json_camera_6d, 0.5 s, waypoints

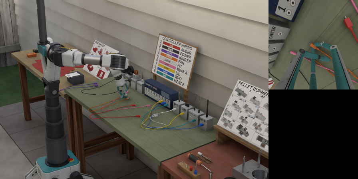R -49 59 3172, 32 72 61, -68 63 -38, 37, tips 0 53 154, 10 4 201, -10 5 201. Base. Camera 1330, 0 -92 -40
{"arm": {"position": [-0.049, 0.059, 3.172], "rotation": [0.654, 0.297, -0.695, -0.683, 0.626, -0.375], "gripper": 0.037, "thumb": [0.000, 0.053, 0.154], "index": [0.010, 0.004, 0.201], "middle": [-0.010, 0.005, 0.201]}, "base": [0.000, 0.000, 0.000]}

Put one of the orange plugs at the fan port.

{"arm": {"position": [-0.053, 0.037, 3.162], "rotation": [0.648, 0.299, -0.701, -0.688, 0.624, -0.370], "gripper": 0.023, "thumb": [0.000, 0.053, 0.154], "index": [-0.006, 0.003, 0.196], "middle": [0.006, 0.004, 0.196]}, "base": [0.000, 0.000, 0.000]}
